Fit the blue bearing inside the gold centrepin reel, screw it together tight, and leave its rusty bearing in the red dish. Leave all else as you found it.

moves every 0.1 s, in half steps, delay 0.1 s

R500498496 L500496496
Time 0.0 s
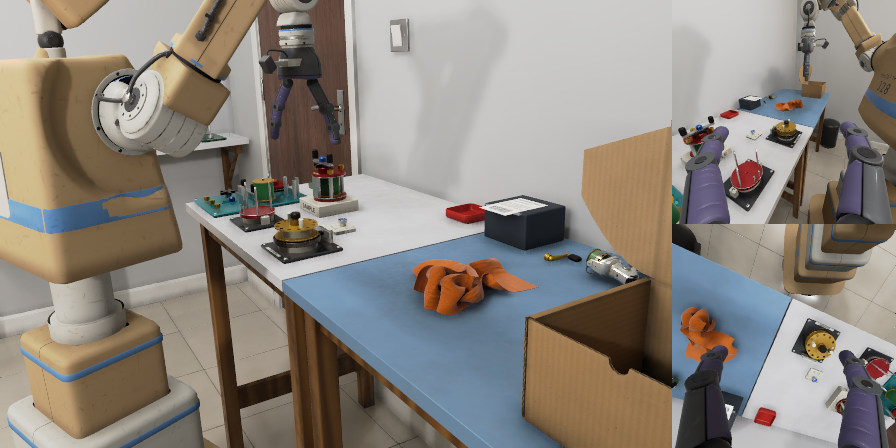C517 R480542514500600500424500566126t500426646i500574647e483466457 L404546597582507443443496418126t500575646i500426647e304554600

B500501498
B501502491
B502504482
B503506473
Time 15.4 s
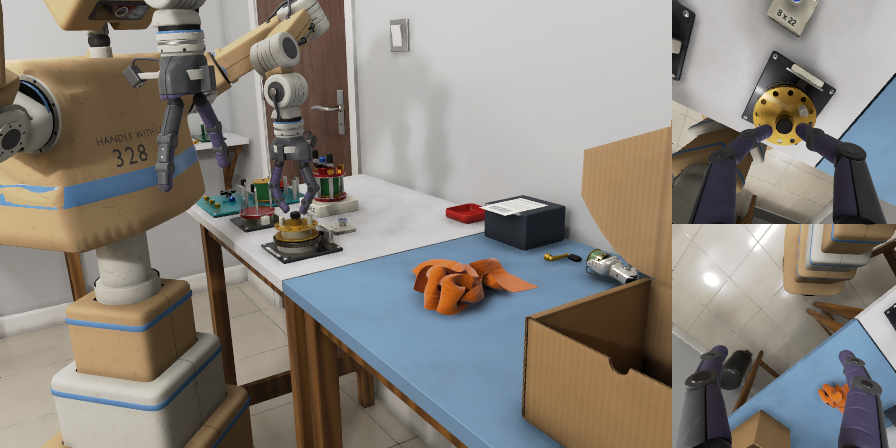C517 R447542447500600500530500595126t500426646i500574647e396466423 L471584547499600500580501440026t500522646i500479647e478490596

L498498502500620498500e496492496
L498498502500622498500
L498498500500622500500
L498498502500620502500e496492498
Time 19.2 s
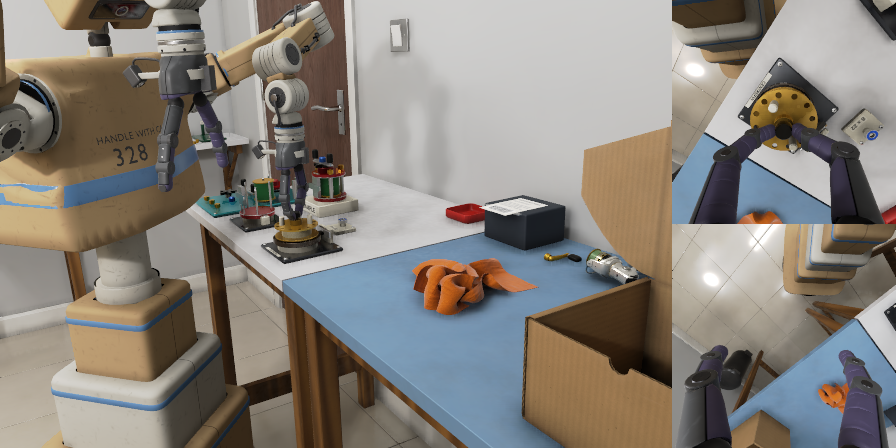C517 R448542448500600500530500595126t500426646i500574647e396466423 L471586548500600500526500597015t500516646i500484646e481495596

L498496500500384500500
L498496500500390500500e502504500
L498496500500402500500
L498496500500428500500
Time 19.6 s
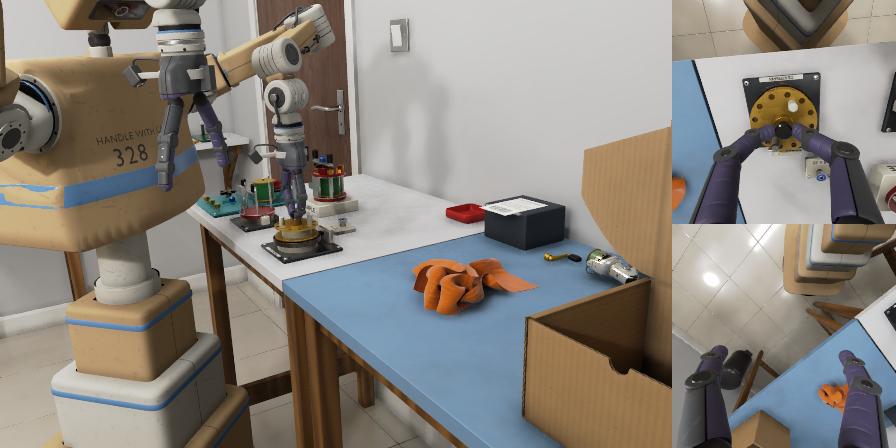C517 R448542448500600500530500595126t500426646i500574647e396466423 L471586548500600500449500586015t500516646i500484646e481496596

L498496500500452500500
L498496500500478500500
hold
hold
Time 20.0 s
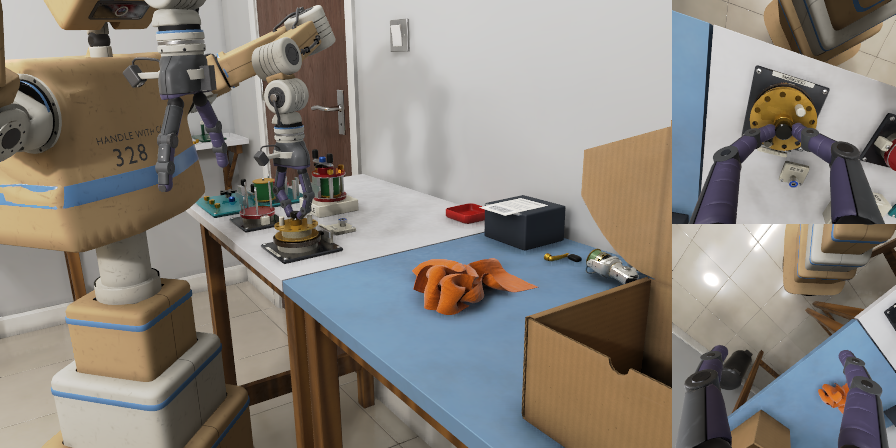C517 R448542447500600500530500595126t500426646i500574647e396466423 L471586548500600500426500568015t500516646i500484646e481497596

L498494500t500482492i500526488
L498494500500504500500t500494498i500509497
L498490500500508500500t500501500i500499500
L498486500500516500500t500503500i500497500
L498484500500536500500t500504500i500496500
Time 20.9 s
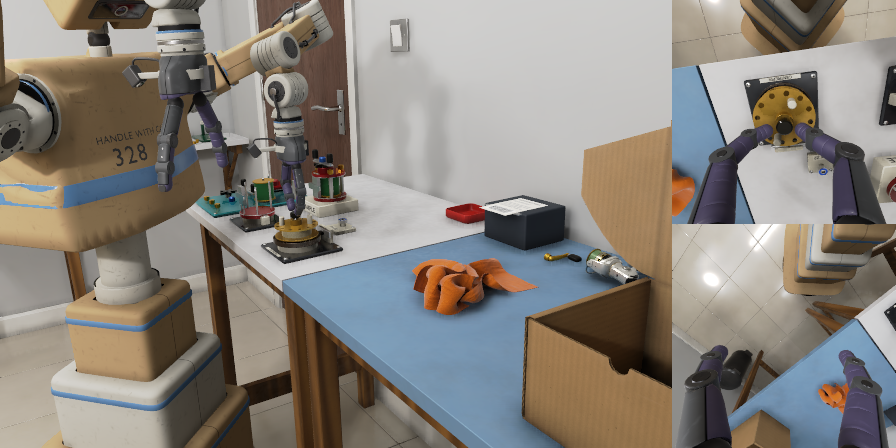C517 R447542447500600500530500595126t500426646i500574647e397466423 L471584548500600500470500595025t500521646i500479647e480494597

L498498502500618500500
L498498502500620500500
L498498500500618500500e498492498
L498498500498618500500
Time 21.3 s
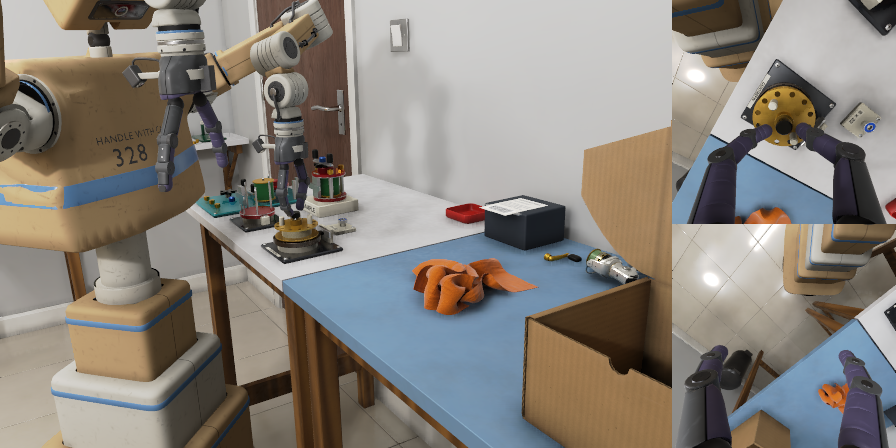C517 R448542447500600500530500595126t500426646i500574647e397466423 L471584548500600500551500586027t500522646i500479647e480494596

L498496500498618500500
L498498502500620500500e496492498
L498498502500620498500
L498498502500620500500
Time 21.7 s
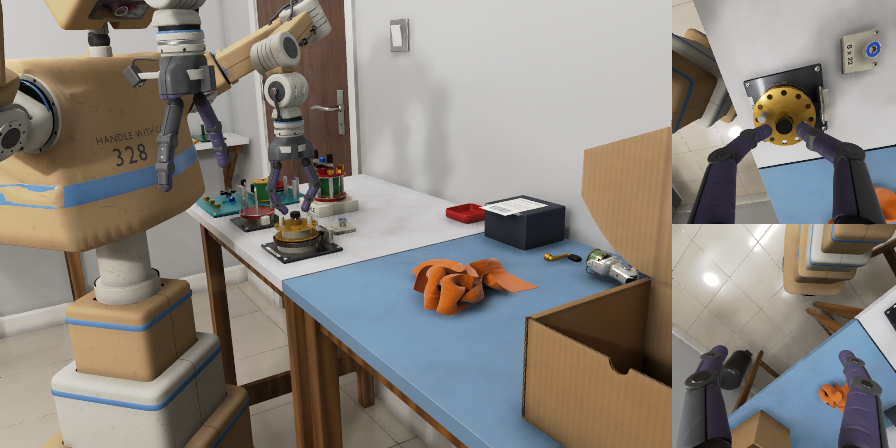C517 R448542447500600500530500595126t500426646i500574647e397466423 L471584548500600500598500520027t500522646i500479647e479492596

L498496502500616500500
L498498502500618500500e496492498
L498498500498620500500
L498498500498620500500
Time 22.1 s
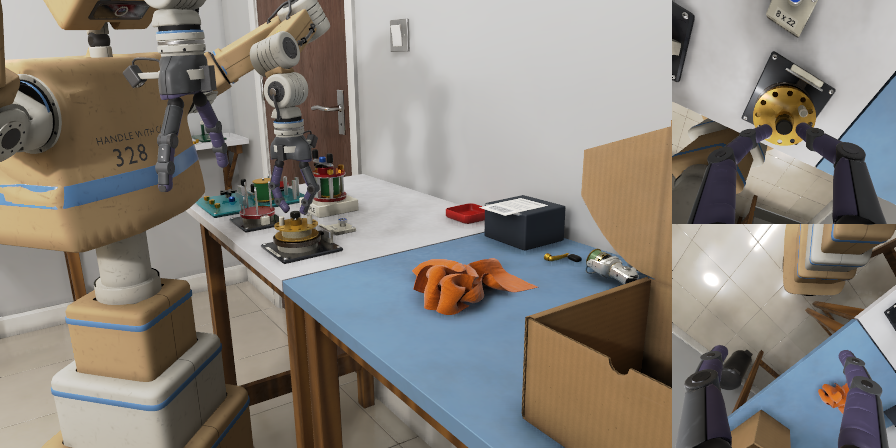C517 R448542447500600500530500595126t500426646i500574647e397466423 L471584548500600500580500440027t500522646i500479647e479491596

L498498502500618500500
L498498502500620498500e496492496
L498496502500620500500
L498496500500622500500
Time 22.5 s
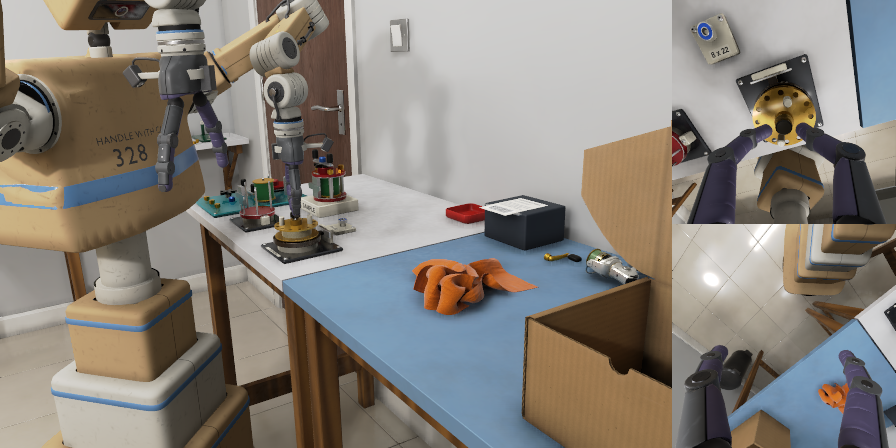C517 R448542447500600500530500595126t500426646i500574647e397466423 L471584548500600500509500400027t500522646i500479647e478489595

L498498502500616500500e496494496
L498504502498598500500
L498508502498576500500
L498510500500548500500
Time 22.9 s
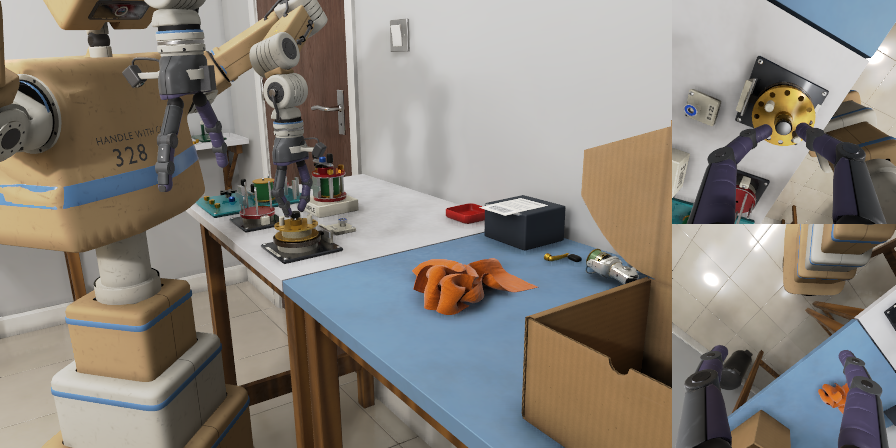C517 R447542447500600500530500595126t500426646i500574647e397466423 L471584548500600500439500421027t500522646i500479647e477488595

L498510502500526500500
L498506502500510500500
L498500502500504500500
hold
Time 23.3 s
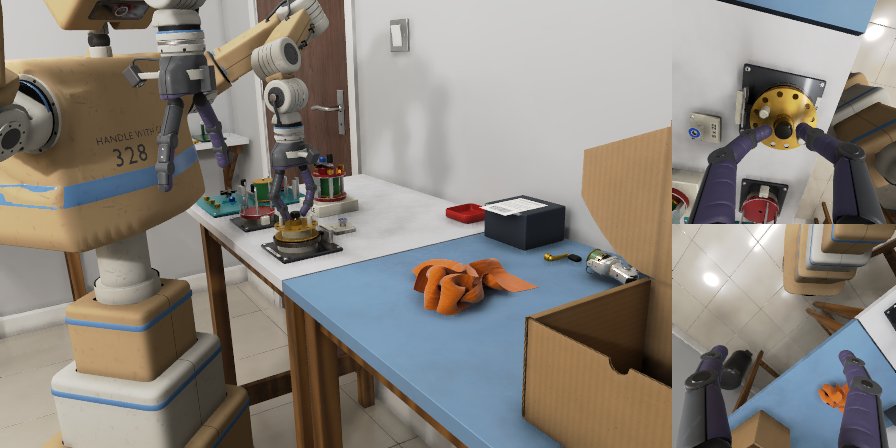C517 R448542447500600500530500595126t500426646i500574647e397466423 L471586548500600500425500433027t500522646i500479647e478489594

hold
L498498502500498500500t500494500i500505500
L498498502500496500500
L498498502500492500500t500494500i500505500
L500498500500488500500t500499500i500501500
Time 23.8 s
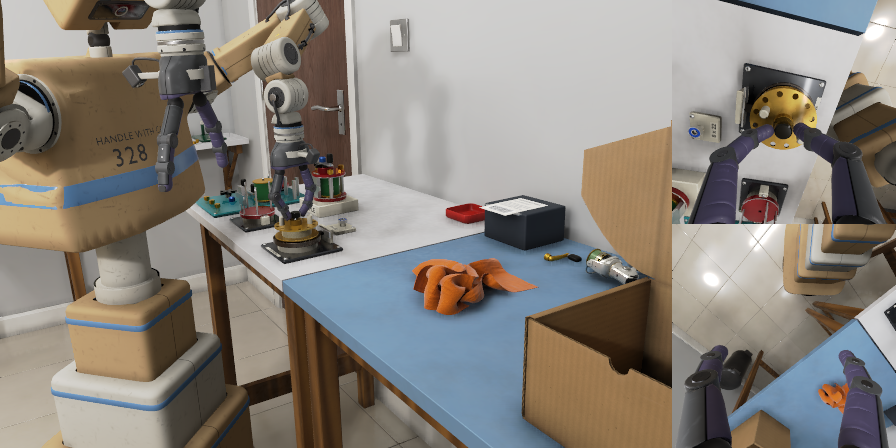C517 R447542447500600500530500595126t500426646i500574647e397466423 L471586548500600500426500433020t500518646i500481647e478489594

L500498500500478500500t500491496i500513495
L498498502500464498500t500482492i500526488
L498498502500432498500t500476488i500534482e500500498
L498496502500402500500i500532482
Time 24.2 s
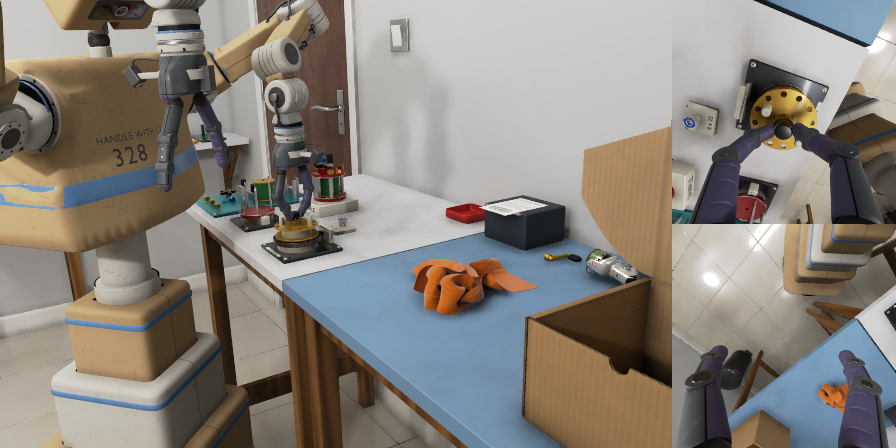C517 R447542447500600500530500595126t500426646i500574647e397466423 L471586548500600500438500422016t500516646i500483646e478490594

L498496500498384500500t500476488i500532482
L498496502500382500500
L498496502500382500500e502504500
L498496502500382500500
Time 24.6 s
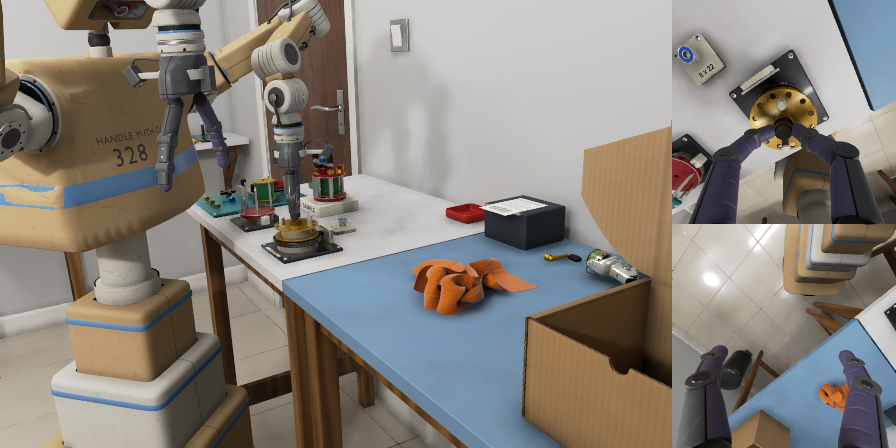C517 R448542447500600500530500595126t500426646i500574647e396466423 L471586548500600500507500400015t500516646i500484646e479491595

L498496502500380500500
L498496502500382500500
L498496502500382500500e502506500
L496496500500382500500
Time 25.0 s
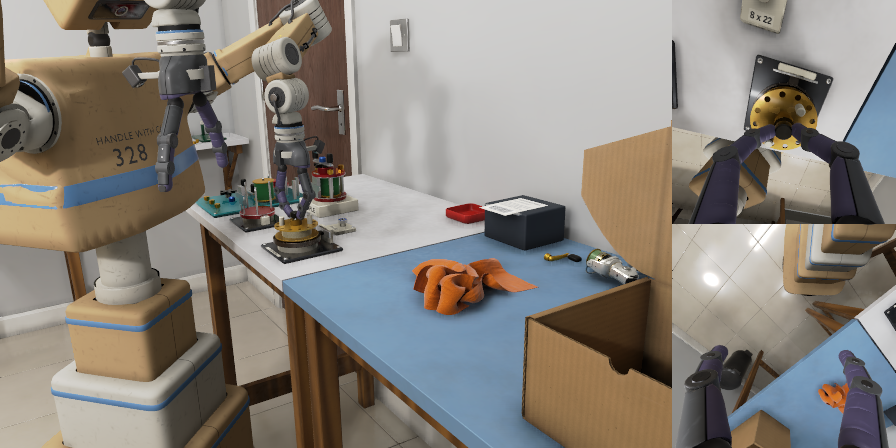C517 R448542447500600500530500595126t500426646i500574647e396466423 L471586548500600500579500438015t500516646i500484646e480492596

L496496500500382500500
L496496500500384500500e502504498
L498496500500382500500
L496496500500384500500
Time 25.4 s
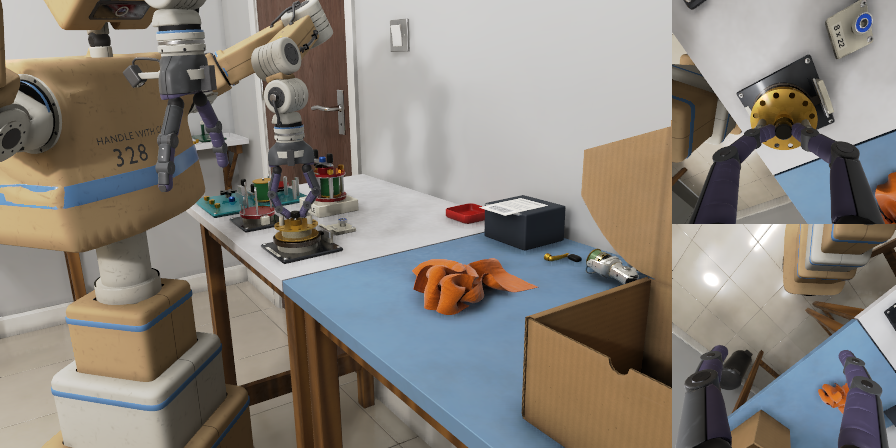C517 R448542448500600500530500595126t500426646i500574647e396466423 L471586548500600500598500517015t500516646i500484646e480493596

L496496500500382500500
L498496500500380500500e502504500
L498496500500382500500
L498496500500382500500
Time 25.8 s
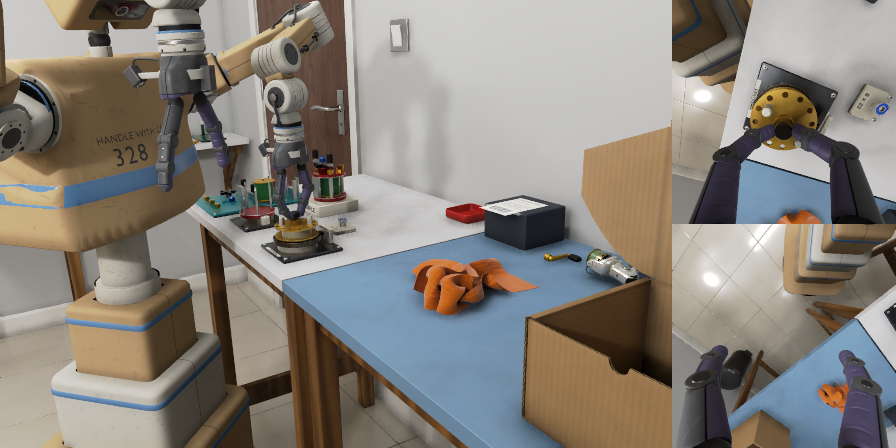C517 R448542448500600500530500595126t500426646i500574647e396466423 L471586548500600500554500584015t500516646i500484646e481495596

L498496500500380500500
L498496500500384500500e504506502
L498496500498392500500
L498496500498406500500
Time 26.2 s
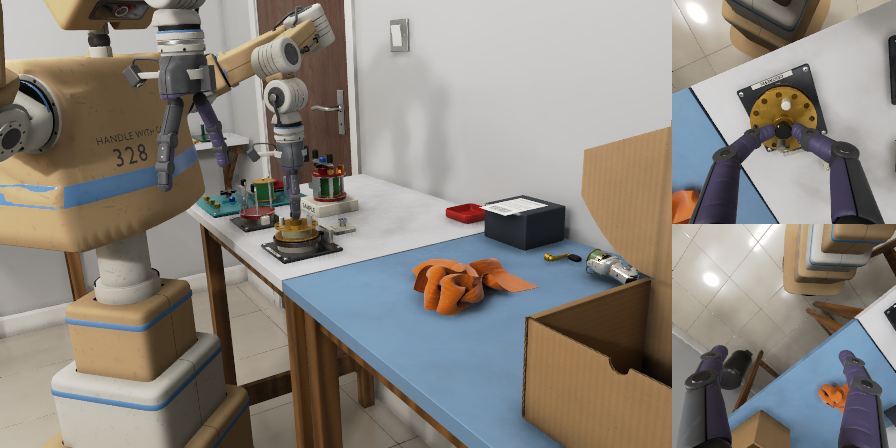C517 R448542448500600500530500595126t500426646i500574647e396466423 L471586548500600500473500596015t500516646i500484646e481496596

L498496500500428500500e500500500
L498496500500452500500
L498496500500478500500
hold
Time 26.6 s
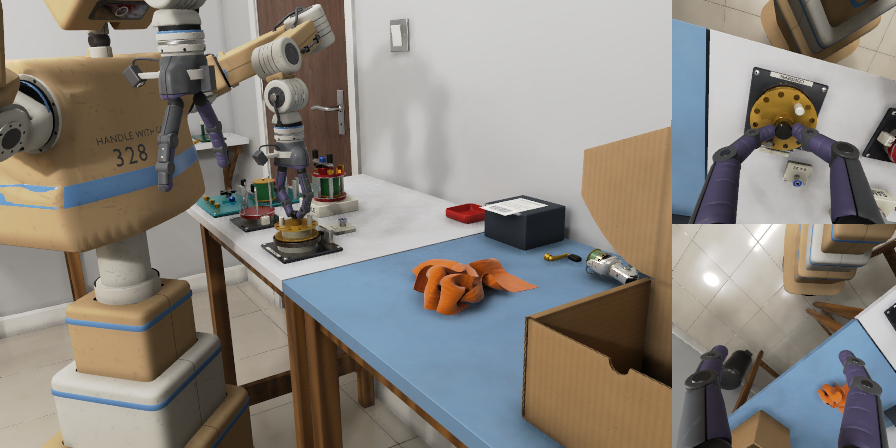C517 R448542447500600500530500595126t500426646i500574647e397466423 L471586548500600500428500570015t500516646i500484646e481497596

hold
Lt500482492i500525489
L498494500500504500500t500494498i500509497
L498490500500508500500t500501500i500499500
L498488500500516500500t500503500i500497500e492480497
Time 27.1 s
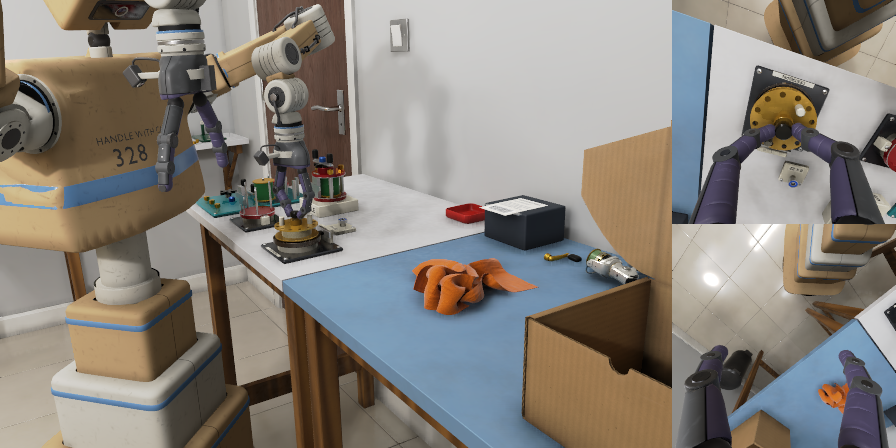C517 R448542447500600500530500595126t500426646i500574647e397466423 L471586548500600500427500568016t500516646i500484646e481497596

L498486500500536498500t500504499i500496499e488470497
L498486502500560498500i500497500e490476499
L498490502500586500500t500502500e494488501
L498496502500606502500t500501500e496494500
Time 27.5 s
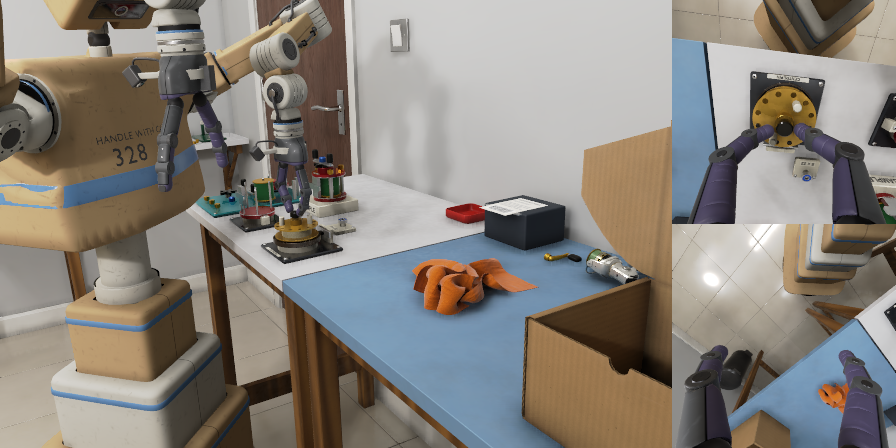C517 R447542447500600500530500595126t500426646i500574647e397466423 L471584547501600500446500584024t500520645i500480646e479492596

L498498502500616500500i500499500
L498498502500618500500t500501500
L498498502500620500500
L498498502500618500500e496492496
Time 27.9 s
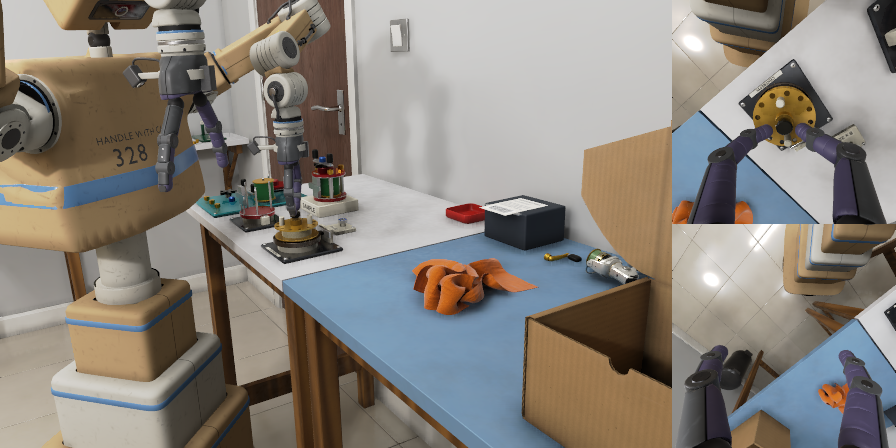C517 R448542447500600500530500595126t500426646i500574647e397466423 L471584548500600500521500598026t500521646i500479646e479491596

L498498500500620500500
L498498500500618500500
L498498502500620500500
L498496502498618500500
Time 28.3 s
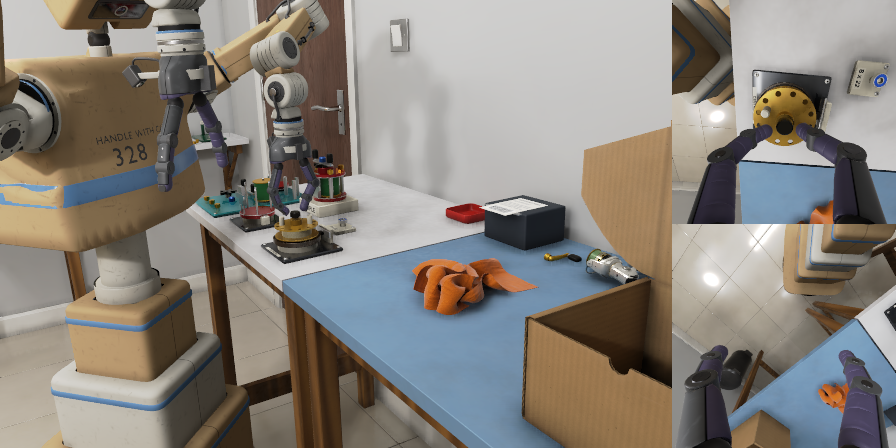C517 R447542447500600500530500595126t500426646i500574647e397466423 L471584547500600500587500549027t500522646i500479646e478490595

L498496502498618500500
L498498500500618498500
L498498500500620498500
L498498500500618500500
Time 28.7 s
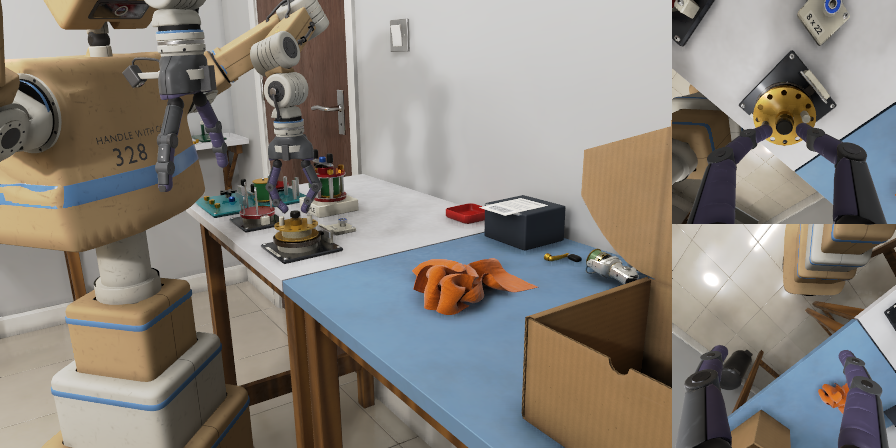C517 R448542447500600500530500595126t500426646i500574647e397466423 L471584548500600500595500468027t500522646i500479646e478489596

L498498502500618500500e496492500
L498498502500620500500
L498496502500620500500
L498496502500620500500
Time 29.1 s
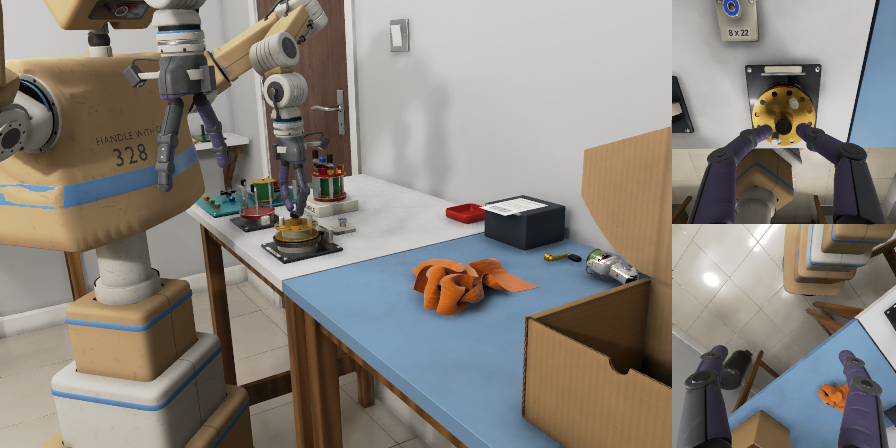C517 R448542447500600500530500595126t500426646i500574647e397466423 L471584548500600500540500408027t500522646i500479646e477488595

L498498502498620500500e494492497
L498500502498614500500
L498502502500600500500
L498506500500580500500
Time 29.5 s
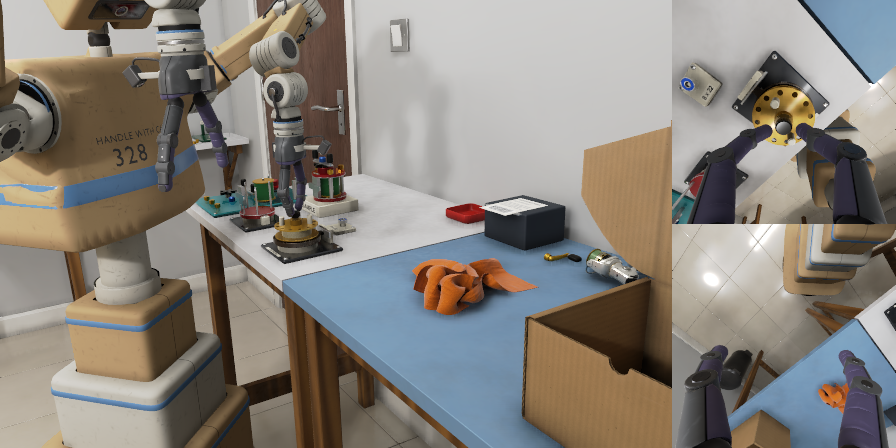C517 R448542447500600500530500595126t500426646i500574647e397466423 L471584548500600500459500409027t500522646i500479646e476486595

L500510500500550500500
L500510502500526500500
L498506502500510500500
hold
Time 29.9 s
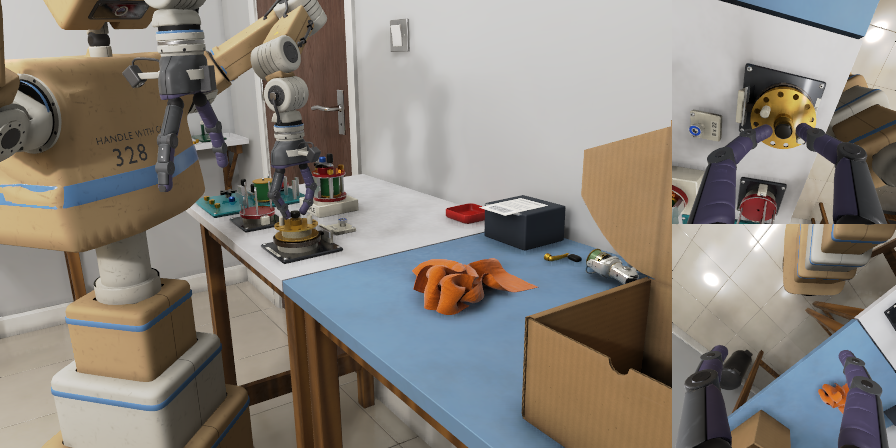C517 R448542447500600500530500595126t500426646i500574647e397466423 L471586548500600500426500432027t500522646i500479646e477488594

hold
L498496502
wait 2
Lt500496500i500504500
L498498502500496500500
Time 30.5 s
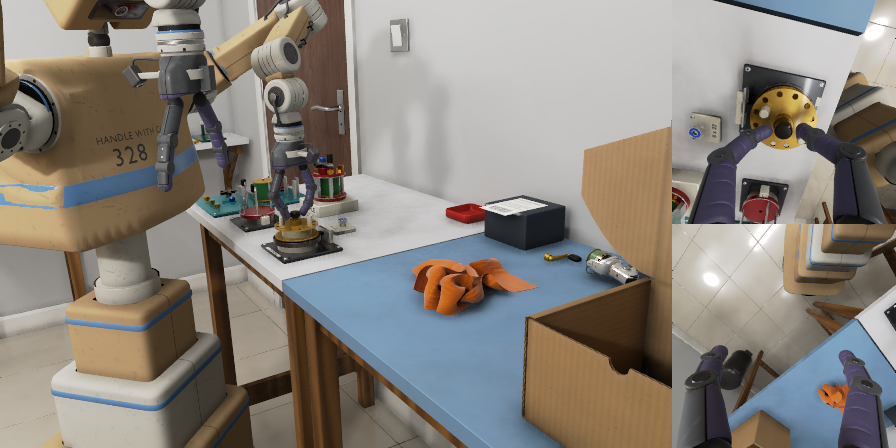C517 R447542447500600500530500595126t500426646i500574647e397466423 L471586548500600500425500433026t500522646i500479646e477488594

L498498502500494500500t500496500i500504500
L498498500500490500500t500496500i500504500
L498498500500478500500t500496500i500499500
L498498502500462498500t500493498i500512496
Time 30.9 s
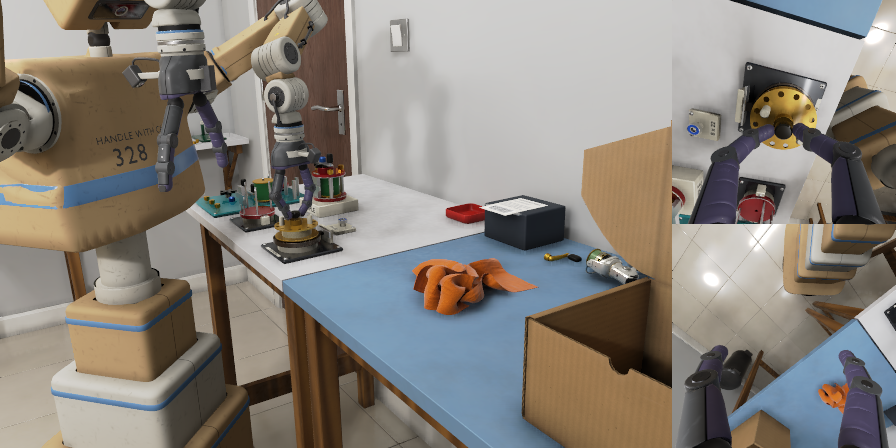C517 R448542447500600500530500595126t500426646i500574647e397466423 L471586548500600500429500429019t500517646i500482647e477488594

L498498502500432498500t500485493i500525489e502502500
L500498502500402500500t500479489i500534482
L498498500500386500500t500479489
L498496500500382500500t500478489i500533482e502504500
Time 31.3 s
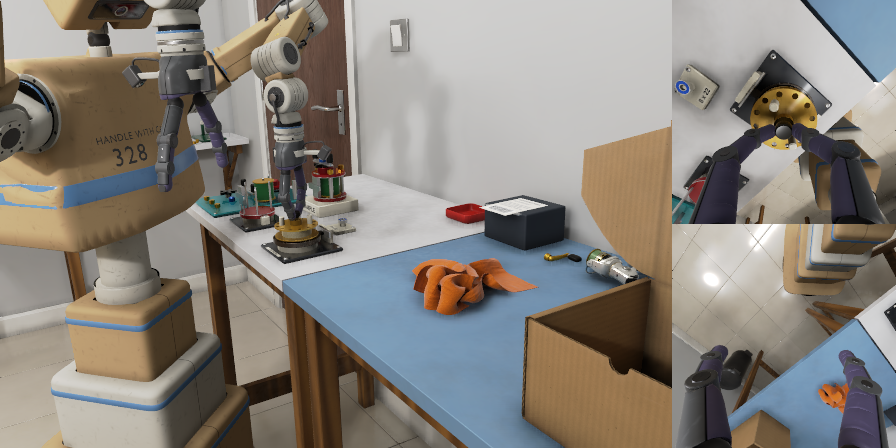C517 R447542447500600500530500595126t500426646i500574647e397466423 L471586548500600500476500403015t500516645i500484646e478489594

L498496502500382500500
L498496502500380500500
L498496502500382500500
L498496502500380498500e502504500
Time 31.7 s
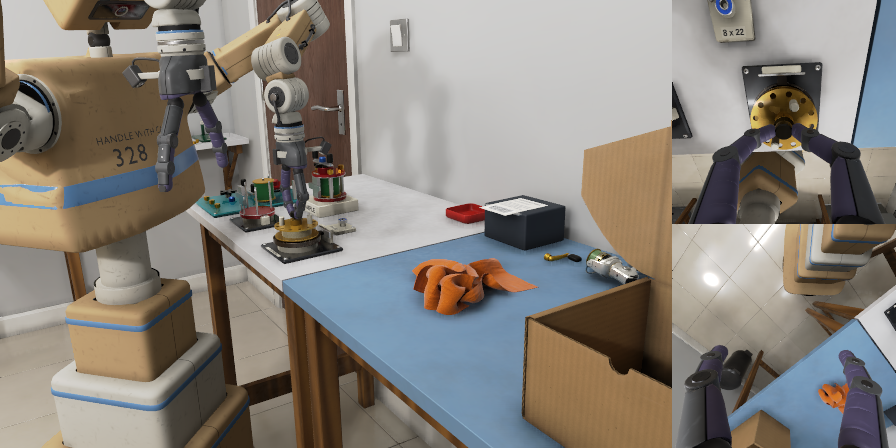C517 R448542447500600500530500595126t500426646i500574647e396466423 L471586548500600500556500417015t500516645i500484646e478490595

L498496502500382498500
L498496502500382500500
L498496502500382500500e504506500
L498496502500382500500
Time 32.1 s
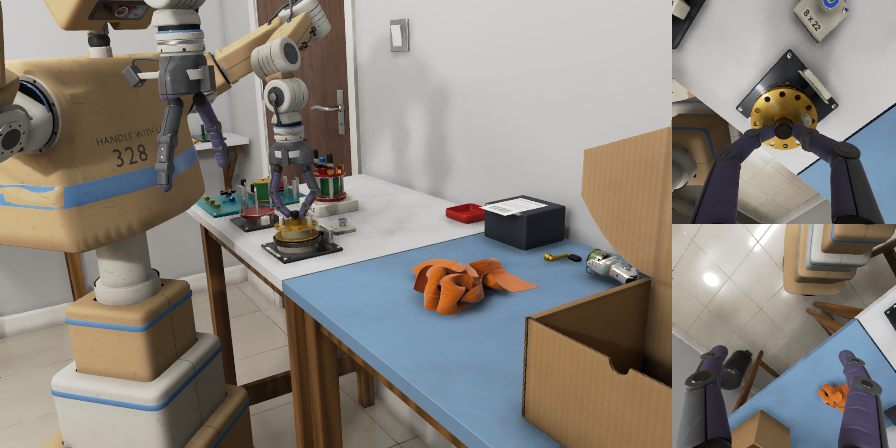C517 R447542447500600500530500595126t500426646i500574647e396466423 L471586548500600500599500486015t500516645i500484646e479492595

L498496500500382500500
L498496500500380500500e502504500
L496496500500382500500
L496496500500382500500
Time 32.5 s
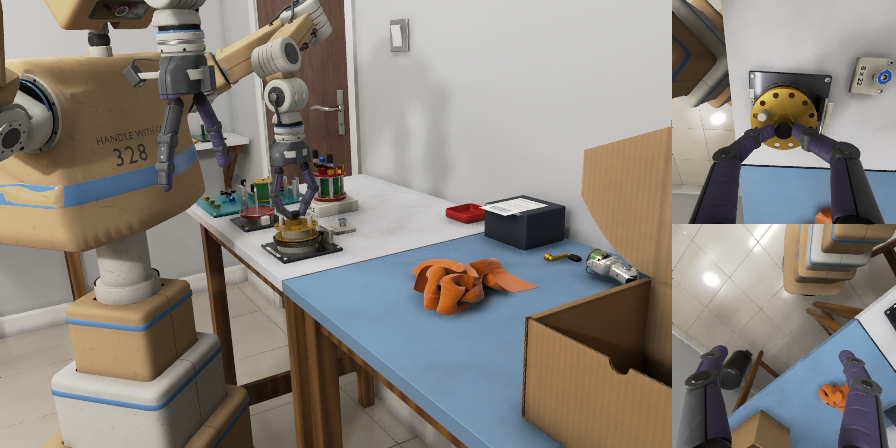C517 R448542448500600500530500595126t500426646i500574647e397466423 L471586548500600500577500563015t500516645i500484646e480493595

L498496500498382500500
L498496500500384500500e504508502
L496496500500380500500
L498496500500384500500e502502500
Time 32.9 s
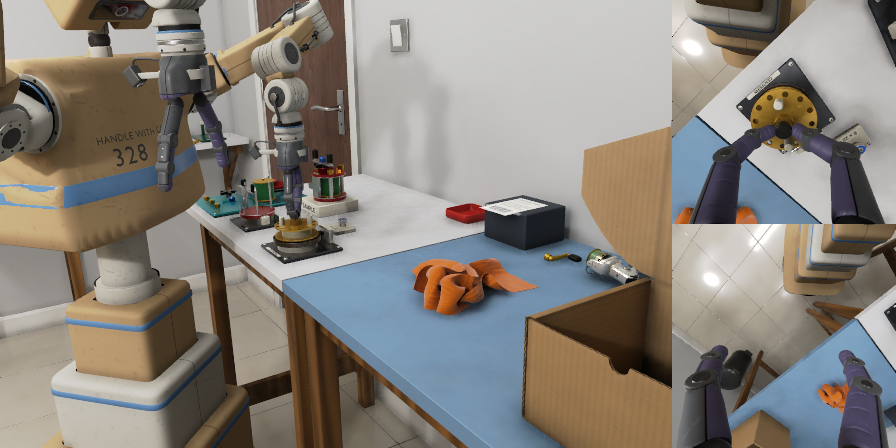C517 R447542448500600500530500595126t500426646i500574647e396466423 L471586548500600500505500600015t500516645i500484646e480494596

L498496500500392500500
L498496500500406500500
L498496500500426500500
L498496500500454500500
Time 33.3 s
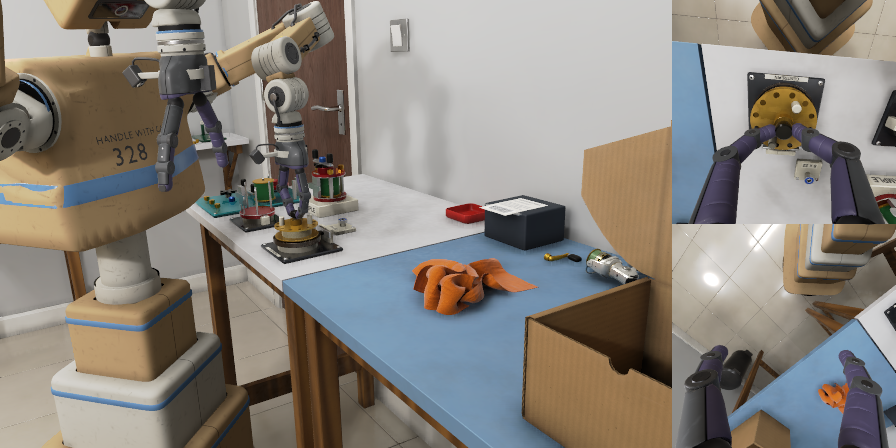C517 R447542447500600500530500595126t500426646i500574647e397466423 L471586548500600500437500578015t500516645i500484646e481495596

L498496500500476500500
hold
hold
L498496500500502498500t500483492i500525488
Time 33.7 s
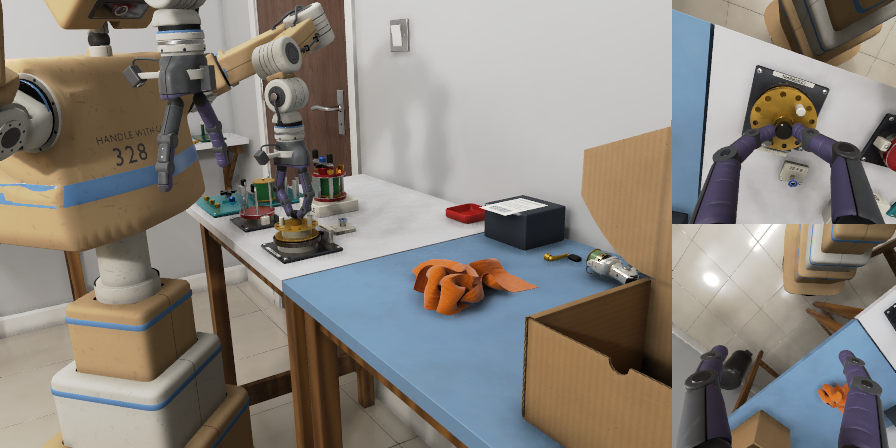C517 R448542448500600500530500595126t500426646i500574647e397466423 L471586548500600500426500567015t500516645i500484646e481496596

L498494500500504500500t500494498i500509497
L498492500500510500500t500501500i500499500
L498488500500516500500t500503500i500497500
L496486502500536500500t500503500i500497500
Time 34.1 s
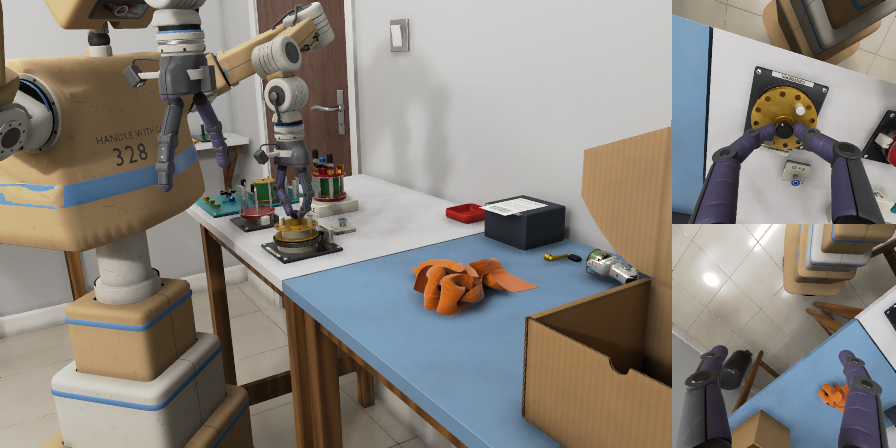C517 R448542447500600500530500595126t500426646i500574647e397466423 L471585548500600500429500571019t500518646i500483646e481496596

L498488502500558500500e494486501
L498492502500586500500i500497500e494486499
L498496502500606500500t500501500e496492500
L498498502500618500500t500501500
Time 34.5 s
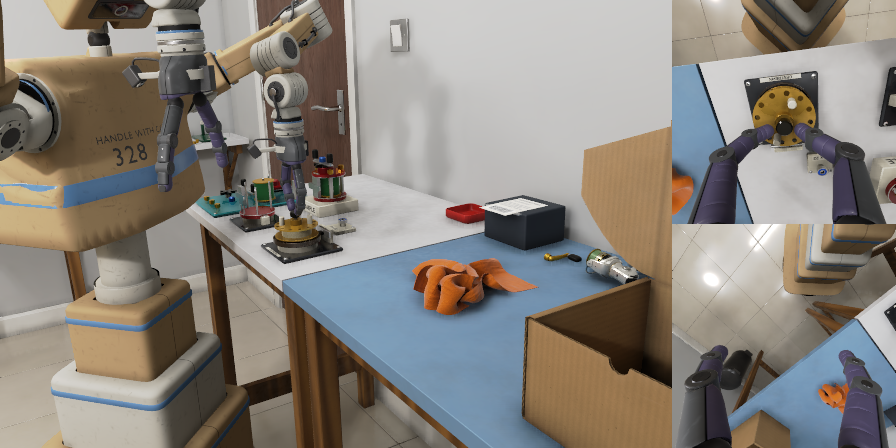C517 R447542447500600500530500595126t500426646i500574647e397466423 L471584548500600500469500595024t500520646i500480646e480493596

L498498502500620500500t500501500
L498496500500618500500t500501500e496492498
L498498500500616500500
L498498500500620500500i500499500
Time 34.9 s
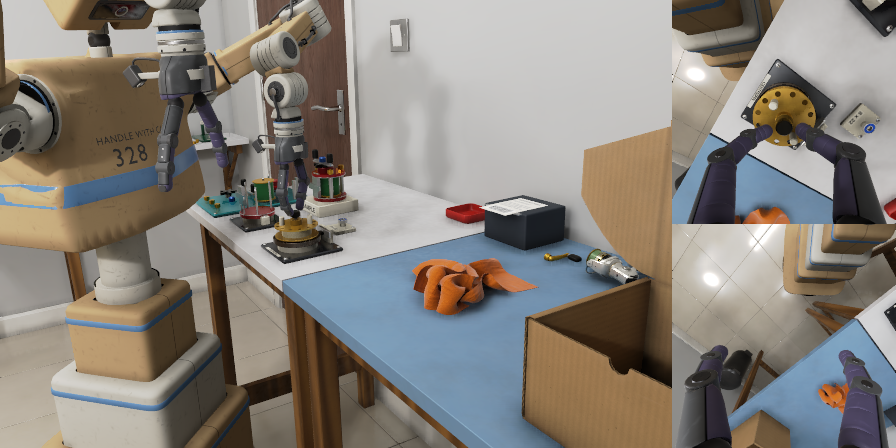C517 R448542447500600500530500595126t500426646i500574647e397466423 L471584548500600500551500586026t500522646i500479646e479492596

L498498502500618500500
L498496502500620500500e496492498
L498498502498620500500
L498498502498618500500
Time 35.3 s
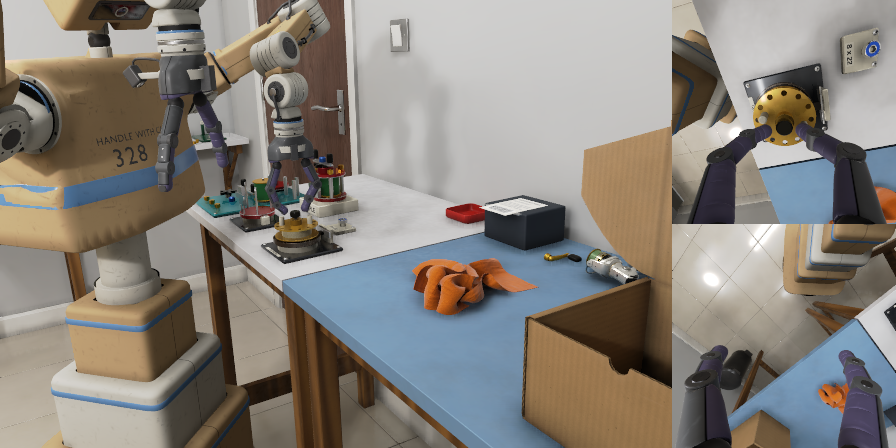C517 R448542447500600500530500595126t500426646i500574647e396466423 L471584548500600500598500520027t500522646i500478646e479491596

L498498502500618500500e496492496
L498496502500620498500
L498496500500620498500
L498498500500618500500
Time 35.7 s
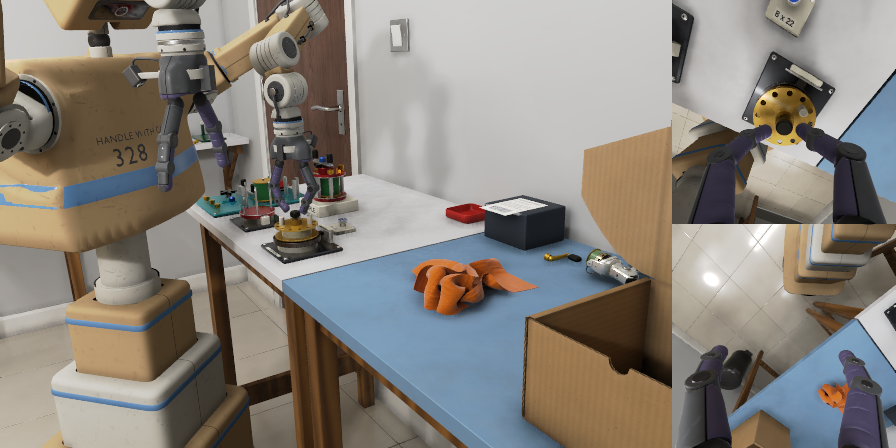C517 R448542447500600500530500595126t500426646i500574647e396466423 L471584548500600500580500440027t500522646i500478646e478489596

L498498500500618500500e498494498
L498498502500618500500
L498498502500618500500
L498498502500620500500e496492498
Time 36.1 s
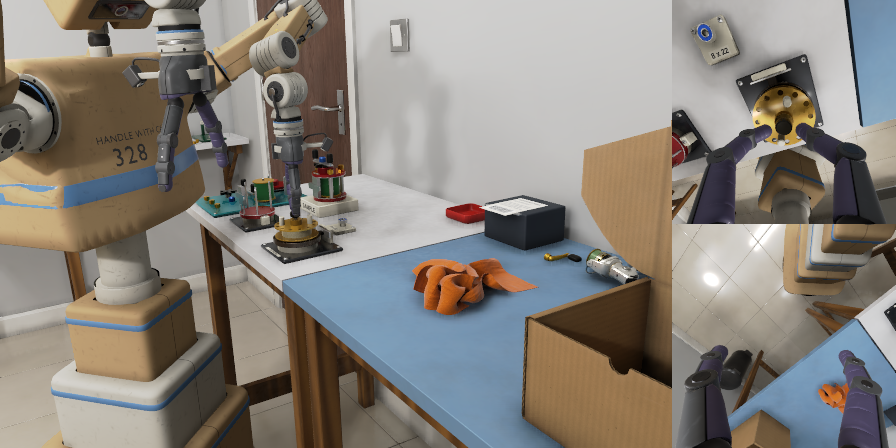C517 R447542447500600500530500595126t500426646i500574647e397466423 L471584548500600500509500400027t500522646i500478646e477488595

L498498500498616500500
L498502502500600500500
L498506502500578500500
L500508502500550500500
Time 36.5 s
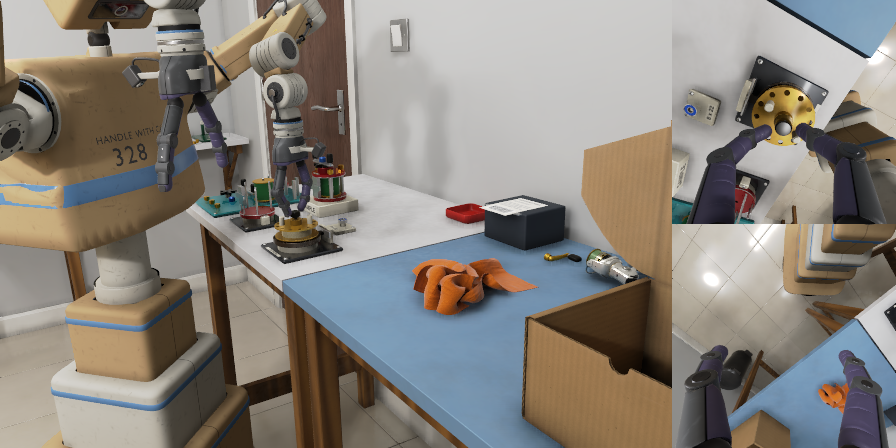C517 R447542447500600500530500595126t500426646i500574647e397466423 L471584548500600500439500421027t500522646i500478646e477487595

L498508500498528500500
L498504500500510500500
hold
L498498502500500500500
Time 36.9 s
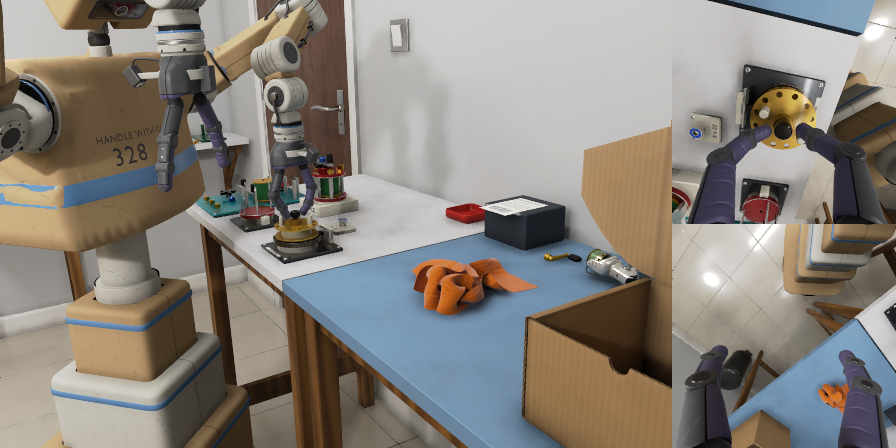C517 R448542447500600500530500595126t500426646i500574647e397466423 L471586547500600500425500434027t500522646i500478646e477488594

hold
Lt500496500i500504500
L498498502500498500500
L498498502500496500500t500496500i500504500
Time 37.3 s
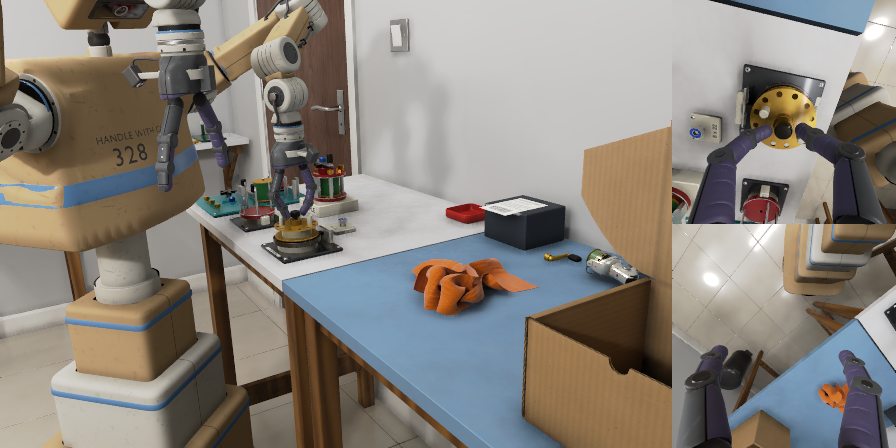C517 R447542447500600500530500595126t500426646i500574647e397466423 L471586548500600500425500434024t500520646i500480646e477488594

L500498502500492500500t500496500i500504500
L498498502500488500500t500496500i500504500
L498498502500478500500t500496498i500506498
L498498500500464500500t500487494i500519492e498498498
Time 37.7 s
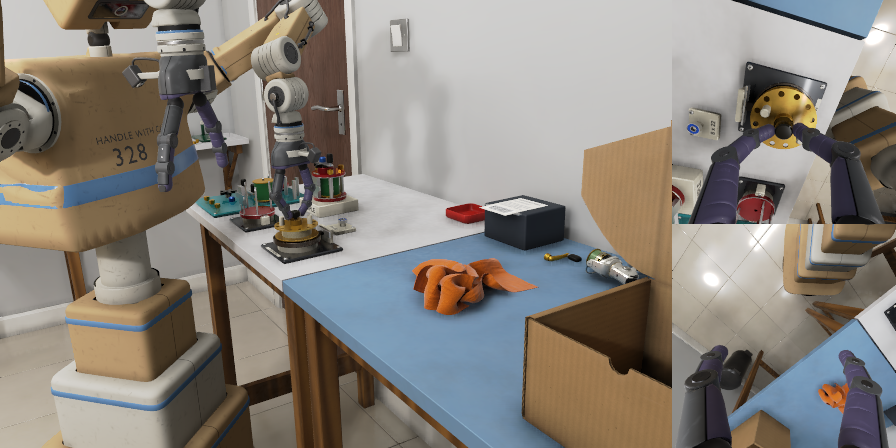C517 R447542447500600500530500595126t500426646i500574647e397466423 L471586548500600500430500429018t500517646i500482647e477488594

L500498500500432500500t500479490i500530484
L498498500500402498500t500478489i500532483
L498496502500386498500i500532483
L498496502500384500500t500478489e504504502
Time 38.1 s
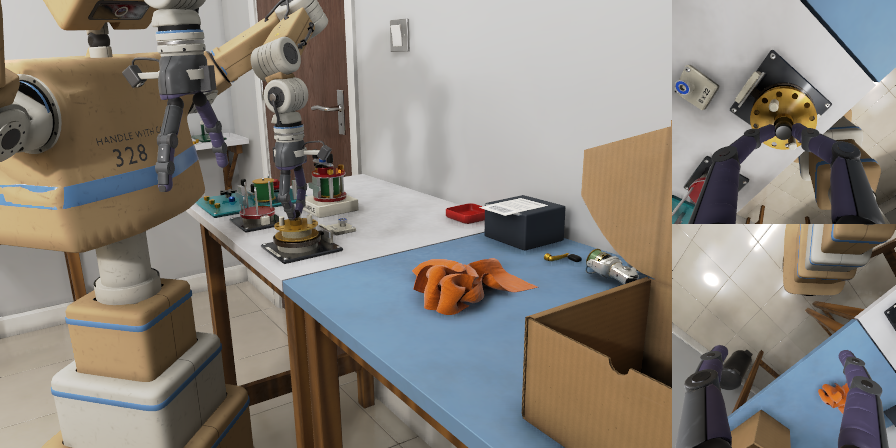C517 R447542447500600500530500595126t500426646i500574647e397466423 L471586548500600500475500403015t500516645i500484646e478489594

L498496502500382500500
L498496502500382500500
L498496502500382500500
L498496502500380500500e502506502
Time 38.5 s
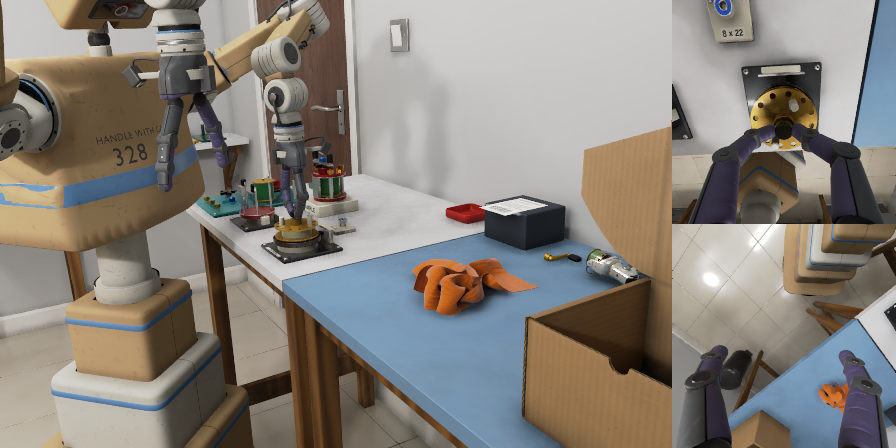C517 R448542447500600500530500595126t500426646i500574647e397466423 L471586548500600500555500416015t500516645i500484646e478490595

L498496502500382500500
L498496502500384500500
L498496502500382500500e504506500
L498496502500382500500
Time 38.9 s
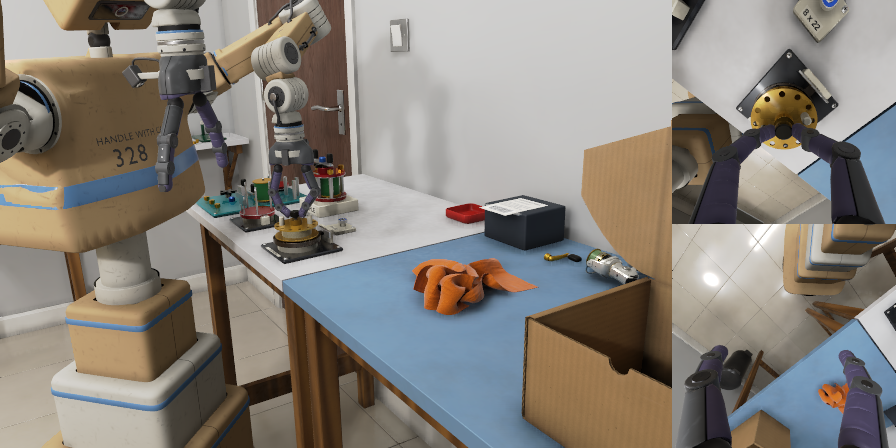C517 R448542447500600500530500595126t500426646i500574647e396466423 L471586548500600500599500485015t500516645i500484646e479492595

L498496502500382500500
L498496502500380500500e502506500
L496496500500382500500
L496496500500384500500
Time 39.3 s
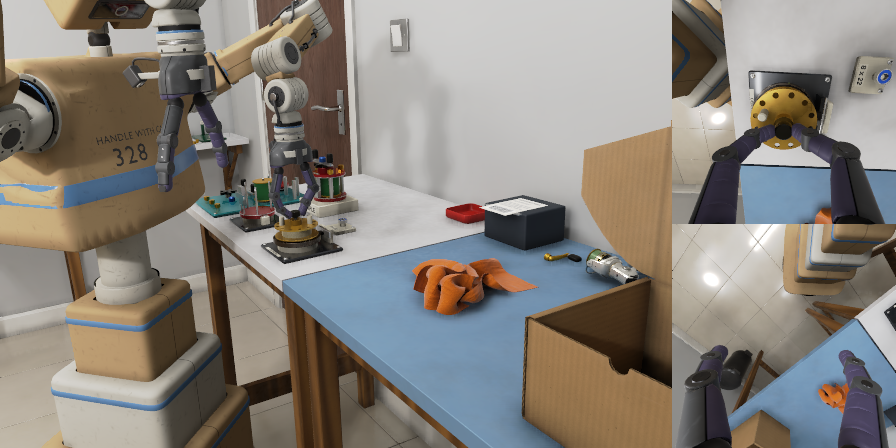C517 R448542447500600500530500595126t500426646i500574647e397466423 L471586548500600500577500563015t500516645i500484646e480493596

L498496500500384500500e502506498
L498496500500384500500
L496496500500382500500
L498496500498384500500e502506502
